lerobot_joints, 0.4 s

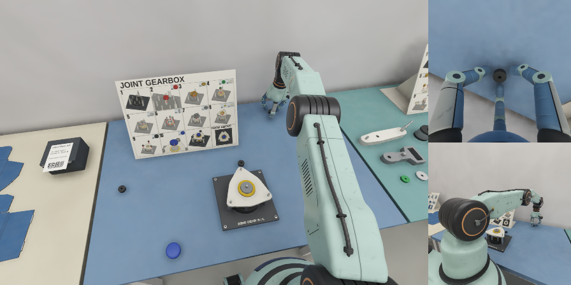R joints 16 74 27 2 72 -114, 682 -193 18, 2 0 -100, -13 99 0, 40, tips 0 -28 147, 24 14 147, -24 14 146. Torso joints 306. Base. Camera 43 197 700, 59 -11 -80, -18 -98 0
{"j1.pos": 15.7, "j2.pos": 74.4, "j3.pos": 27.2, "j4.pos": 2.2, "j5.pos": 71.8, "j6.pos": -113.6, "grip.pos": 28, "thumb_x.pos": 0.0, "thumb_y.pos": -27.6, "thumb_z.pos": 146.9, "index_x.pos": 24.2, "index_y.pos": 13.9, "index_z.pos": 146.6, "middle_x.pos": -23.9, "middle_y.pos": 14.2, "middle_z.pos": 146.1, "t1.pos": 305.9, "forward.pos": 0.0, "left.pos": 0.0, "turn_left.pos": 0.0}

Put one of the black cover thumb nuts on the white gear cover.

{"j1.pos": 15.7, "j2.pos": 74.3, "j3.pos": 27.3, "j4.pos": 2.2, "j5.pos": 71.7, "j6.pos": -113.6, "grip.pos": 19, "thumb_x.pos": 0.0, "thumb_y.pos": -19.0, "thumb_z.pos": 147.0, "index_x.pos": 18.8, "index_y.pos": 10.7, "index_z.pos": 146.6, "middle_x.pos": -18.5, "middle_y.pos": 10.6, "middle_z.pos": 146.7, "t1.pos": 305.9, "forward.pos": 0.0, "left.pos": 0.1, "turn_left.pos": 0.0}
